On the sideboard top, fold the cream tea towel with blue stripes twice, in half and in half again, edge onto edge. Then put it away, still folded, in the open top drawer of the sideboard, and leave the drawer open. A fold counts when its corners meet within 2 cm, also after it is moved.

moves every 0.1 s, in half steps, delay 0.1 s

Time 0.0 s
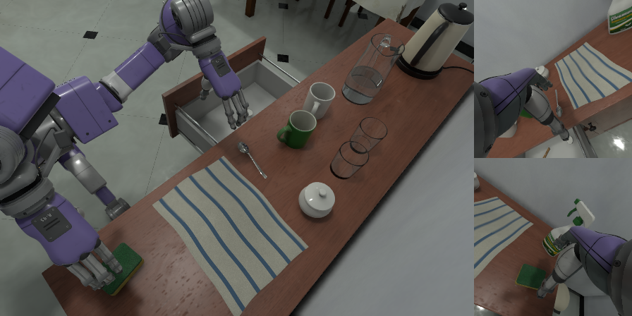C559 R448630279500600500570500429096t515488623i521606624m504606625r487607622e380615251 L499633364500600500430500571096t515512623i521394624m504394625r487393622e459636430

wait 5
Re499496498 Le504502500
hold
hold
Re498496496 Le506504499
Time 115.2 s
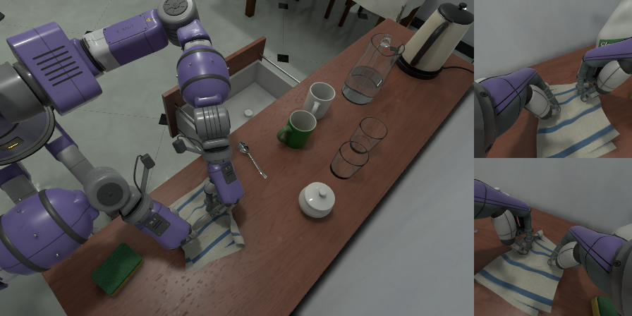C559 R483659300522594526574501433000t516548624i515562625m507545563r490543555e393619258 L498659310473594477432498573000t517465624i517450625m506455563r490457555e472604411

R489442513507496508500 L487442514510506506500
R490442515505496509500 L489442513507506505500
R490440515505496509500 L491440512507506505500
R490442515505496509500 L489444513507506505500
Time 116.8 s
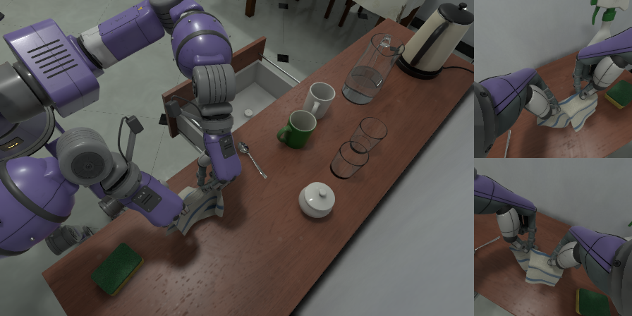C559 R479639305512593534576513437000t516548624i515562625m507545563r490543555e394609261 L493639315466593488437487577000t517465624i517450625m506455563r490457555e470598410

hold
hold
hold
hold
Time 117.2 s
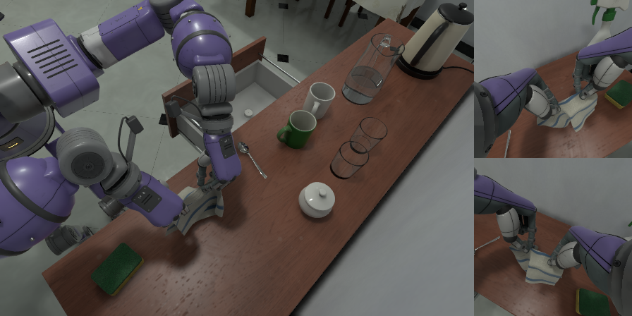C559 R479639305512593534576513437000t516548624i515562625m507545563r490543555e394609261 L493639315466593488437487577000t517465624i517450625m506455563r490457555e470598410

hold
hold
hold
hold
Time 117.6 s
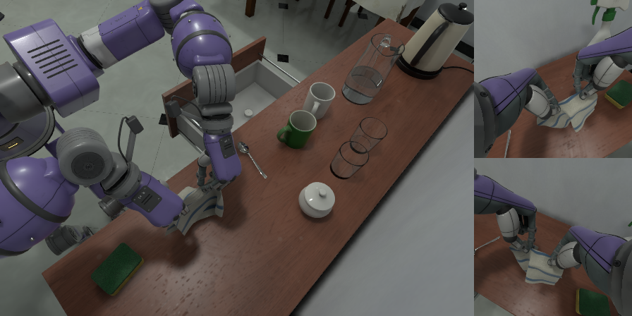C559 R479639305512593534576513437000t516548624i515562625m507545563r490543555e394609261 L493639315466593488437487577000t517465624i517450625m506455563r490457555e470598410

R510504515498500496500 L513504516497500499500
R521510530495502496500e515488524 L522508529495498496500
R523516531494502494500e516482525 L523516531494498494500
R518520517494504494500e507480517 L517522518494498494500
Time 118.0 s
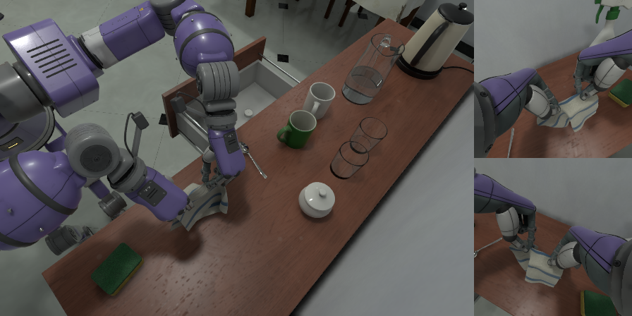C559 R482641309515594531576509436000t516548624i515562625m507545563r490543555e396607265 L497640319469594485436491577000t517465624i517450625m506455563r490457555e469602415

R507526496e496484502 L508528498
R500528484498502496500e489496488 L500530484497498499500
R497528477e488506482 L497528477498498496500
R495530478498500496500 L495528478
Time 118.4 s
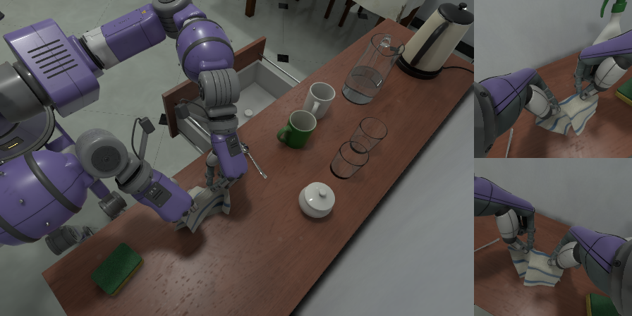C559 R483646307518594529575506434000t516548624i515562625m507545563r490543555e395606264 L498646317471594483435494576000t517465624i517450625m506455563r490457555e470603414

R495530478 L495528478497500499500
R495530478497502499500 L495530478497500499500
R495528478497502499500 L496528480496498497500
R496526480 L496526480
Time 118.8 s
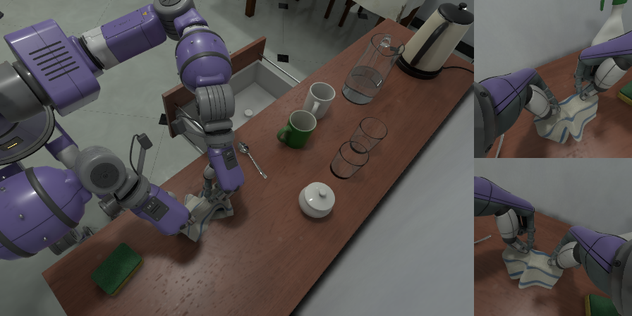C559 R482652302519594527575504434000t516548624i515562625m507545563r490543555e393609260 L497652312472594481435496576000t517465624i517450625m506455563r490457555e471603412

R497516486499500498500 L498516488
hold
hold
R501500502
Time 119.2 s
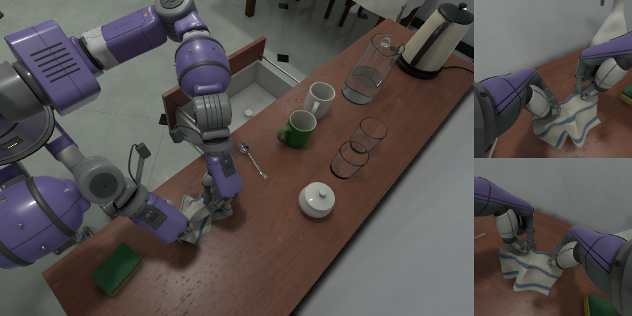C559 R482654301520594527575503434000t516548624i515562625m507545563r490543555e392610259 L496654311472594480435496575000t517465624i517450625m506455563r490457555e472602410

hold
hold
R496510497499502498500 L497510495499500498500e502506499
R493520492 L495520491e504508495
R494526489497500499500 L494526489498498496500
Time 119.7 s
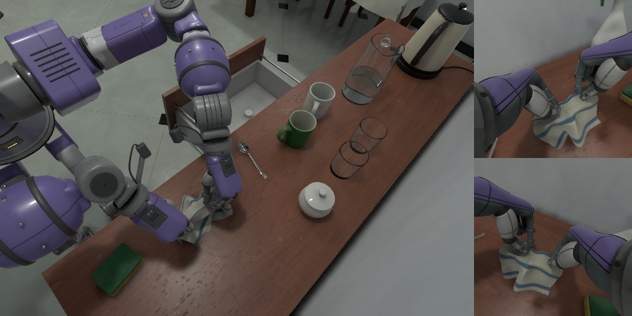C559 R481656300521594526574502433000t516548624i515562625m507545563r490543555e392611258 L496656310473594480434497575000t517465624i517450625m506455563r490457555e472603410

R496526488497500499500 L494526489496498497500
R494528489498502496500 L494526489
R494524489498502496500 L495524491497500499500
R496514493 L497514495
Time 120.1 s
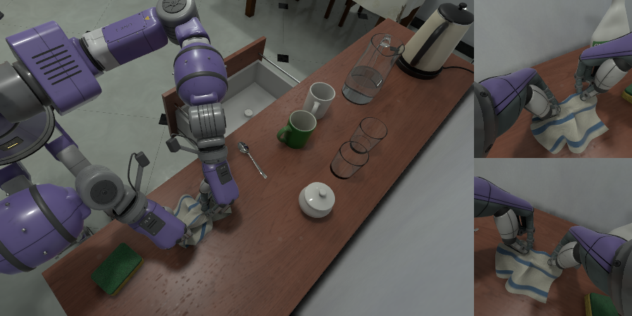C559 R480661298523594525574500433000t516548624i515562625m507545563r490543555e391614256 L495661308474594478434499575000t517465624i517450625m506455563r490457555e473604409

hold
hold
R500500500
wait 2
R494508506 L494508506
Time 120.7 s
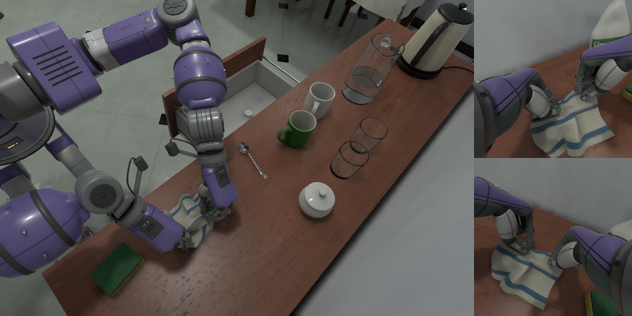C559 R480663297523594524574500433000t516548624i515562625m507545563r490543555e390614256 L495662307475594478434500575000t517465624i517450625m506455563r490457555e473604409

R487514509 L485516510
R482518512 L482518512
R483516514 L482516512
R483518514 L482518512
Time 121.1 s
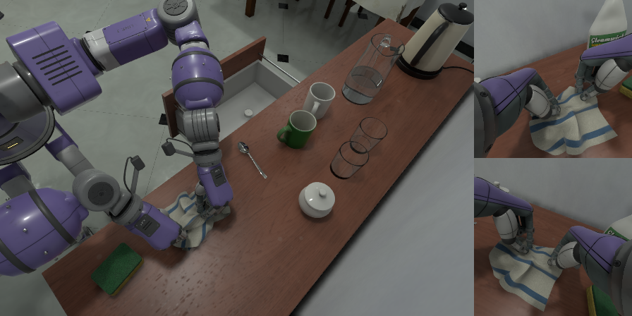C559 R477666300523594525574500433000t516548624i515562625m507545563r490543555e390615255 L491666310475594478434500575000t517465624i517450625m506455563r490457555e472606411

R484516513 L484516513
R490510507 L490510507
R496504502
hold
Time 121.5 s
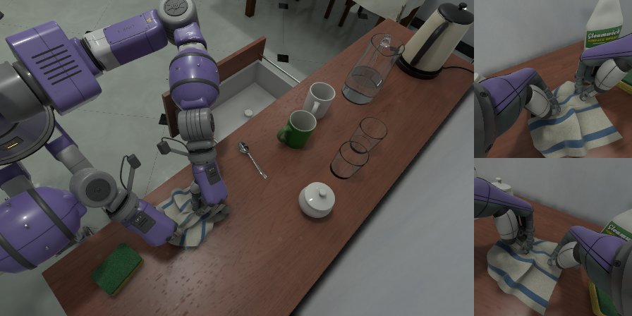C559 R475668301523594524574500433000t516548624i515562625m507545563r490543555e390616255 L489668311475594477434500575000t517465624i517450625m506455563r490457555e472608413

hold
hold
hold
hold
L501502502
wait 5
Rt500505498i501492498r500500501 Lt499492498i501507497r500500501
Rt499491501i500501499m500499505r500498505 Lt499503500i499494501m500501505r500501505
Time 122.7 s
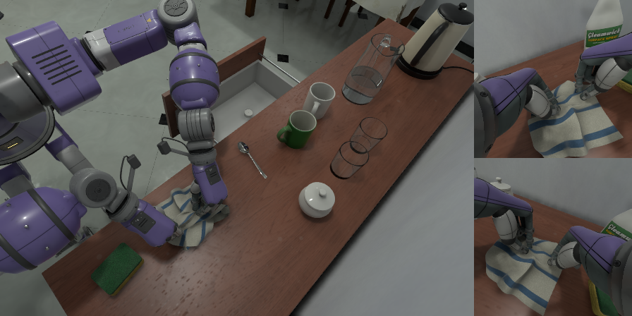C559 R475668301523594524574500433000t516548624i515562625m507545563r490543556e390616255 L489668311475594478434500575000t517465624i517450625m506455563r490457556e472608413

Rt499475501i500511500m499499509r500497507 Lt498515501i498479501m500500506r500502508
Rt499470501i500515501m500499506r500499506 Lt498519501i498475500m500502508r500501507
Rm500500503r500499506 Li499479500m500500506r500501505
Rm500500502 Lt500508500m500499503r500501504
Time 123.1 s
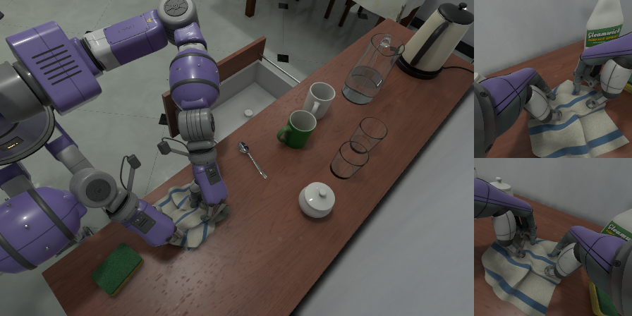C559 R475668301523594524574500433023t515521625i515576626m507544570r490541563e390616255 L489668311475594478434500575024t515480625i515427625m507457571r490459564e472608413

Rm500500504 Lm500500503
Rr500500501
hold
hold
hold
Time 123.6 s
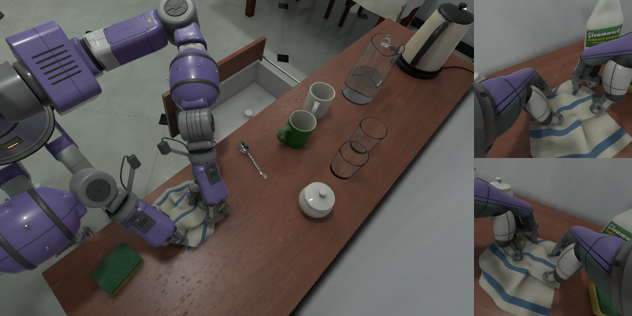C559 R475668301523594524574500433028t515517625i515577626m507544574r490540566e390616255 L489668311475594478434500575029t515483624i515423626m507457574r490460566e472608413

R500498500 L500498500
R500496500 L500494500
R500492500 L500490500
R500488500 L500488500
R500480500 L500482500
